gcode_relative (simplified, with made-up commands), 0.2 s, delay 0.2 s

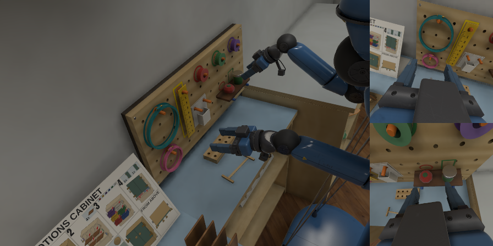R 550 -199 333, 73 7 -68, 12 -99 3, 66. L 433 257 355, 96 13 -24, 13 -99 0, 69. Base. Camera 37 819 1016, 53 -56 -64, -80 -57 -17

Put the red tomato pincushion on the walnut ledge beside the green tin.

T1 G91 G1 X-36.5 Y-18.8 Z6.0 A0.6 B-9.6 C-4.8 S66.0
